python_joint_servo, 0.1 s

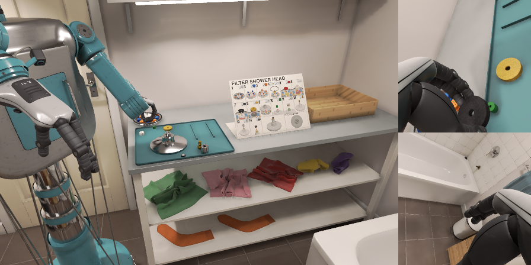R joints 66 32 -34 107 43 -109 39, 524 -216 1229, 0 0 -100, 100 0 0, 96, tips 15 -12 123, 21 106 124, 4 106 125. L joints 39 7 133 115 4 -76 -67, 23 581 871, 0 0 -100, -20 -98 0, 41, tips 16 -16 124, 24 -72 125, 6 -72 125. Torso joints 431. Base. Camera 898 -427 1465, -43 77 -47, 88 48 -3
right.servo_j([1.159, 0.562, -0.586, 1.859, 0.750, -1.897, 0.688])
right.gripper.move(0.096)
right.move_thumb(0.015, -0.012, 0.123)
right.move_index(0.021, 0.106, 0.124)
right.move_middle(0.004, 0.106, 0.125)
left.servo_j([0.689, 0.125, 2.316, 2.004, 0.063, -1.331, -1.176])
left.gripper.move(0.041)
left.move_thumb(0.016, -0.016, 0.124)
left.move_index(0.024, -0.072, 0.125)
left.move_middle(0.006, -0.072, 0.125)
torso.move(0.431)
base.move(0.000, 0.000, 0.000)

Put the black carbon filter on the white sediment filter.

left.servo_j([0.577, 0.284, 2.309, 1.885, 0.019, -1.393, -1.140])
left.gripper.move(0.026)
left.move_thumb(0.017, -0.033, 0.121)
left.move_index(0.023, -0.063, 0.123)
left.move_middle(0.006, -0.064, 0.123)
